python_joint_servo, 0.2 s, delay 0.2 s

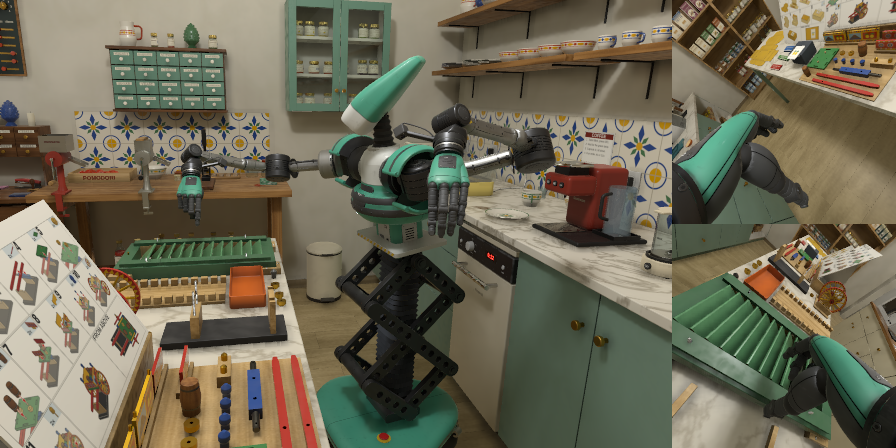R joints 84 42 -60 63 104 -85 -60, 603 -230 980, 0 1 -100, 19 98 1, 57, tips 15 2 126, 18 94 127, 4 55 108, -10 40 65, -22 40 59. L joints 77 143 -50 125 93 -75 47, 235 567 1130, 1 0 -100, -57 -82 -1, 96, tips 15 12 123, 21 -106 124, 4 -106 125, -13 -107 122, -28 -104 102. Torso joints 232. Base. Camera 779 1340 1366, -38 -89 -25, -92 39 2
right.servo_j([1.470, 0.732, -1.042, 1.097, 1.812, -1.491, -1.050])
right.gripper.move(0.057)
right.move_thumb(0.015, 0.002, 0.126)
right.move_index(0.018, 0.094, 0.127)
right.move_middle(0.004, 0.055, 0.108)
right.move_ring(-0.010, 0.040, 0.065)
right.move_little(-0.022, 0.040, 0.059)
left.servo_j([1.349, 2.499, -0.869, 2.183, 1.625, -1.309, 0.827])
left.gripper.move(0.096)
left.move_thumb(0.015, 0.012, 0.123)
left.move_index(0.021, -0.106, 0.124)
left.move_middle(0.004, -0.106, 0.125)
left.move_ring(-0.013, -0.107, 0.122)
left.move_little(-0.028, -0.104, 0.102)
torso.move(0.232)
base.move(0.000, 0.000, 0.000)

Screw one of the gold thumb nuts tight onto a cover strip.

right.gripper.move(0.096)
right.move_thumb(0.015, -0.012, 0.123)
right.move_index(0.023, 0.105, 0.124)
right.move_middle(0.007, 0.107, 0.125)
right.move_ring(-0.010, 0.040, 0.066)
